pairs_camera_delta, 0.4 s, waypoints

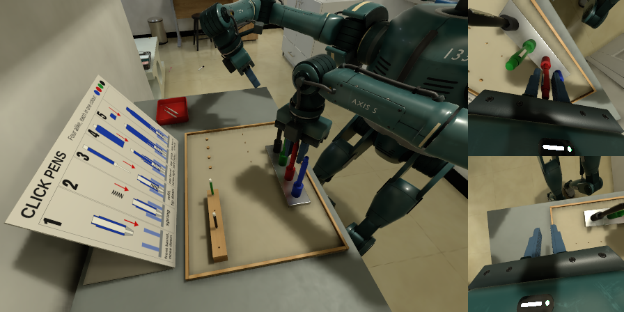R 65 -238 679, 54 48 69, 26 69 -68, 20. L 153 -3 543, 3 70 71, 71 49 -51, 24. Base. Camera 503, -3 -70 -72

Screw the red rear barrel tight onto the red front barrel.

R: position x=+0 y=+0 z=+0 rotation rx=+0.0 ry=+0.0 rz=+0.0 | L: position x=+0 y=+0 z=+0 rotation rx=-1.4 ry=-36.1 rz=-36.7 | base forward=+0 left=+0 turn_left=+0.0
